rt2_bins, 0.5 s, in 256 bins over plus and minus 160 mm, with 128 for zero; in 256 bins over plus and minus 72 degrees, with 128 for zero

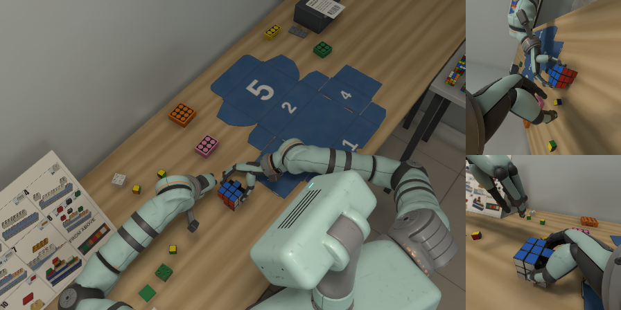R 492 -47 35, -23 63 -74, 93 38 3, 50, tips 13 7 104, 21 69 105, 5 70 105. L 501 42 103, 33 7 -94, -21 98 0, 18, tips 13 -18 104, 13 -61 106, 6 -36 62. Base. Camera -49 246 1185, 47 -26 -84, -49 -87 -1

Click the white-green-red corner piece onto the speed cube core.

0 111 135 140 107 82 132 145 126 116 136 129 135 130 129 134 131 128 128 128 128 128 128 198 128 128 128 128 128 128 128 128 128 128 128 128
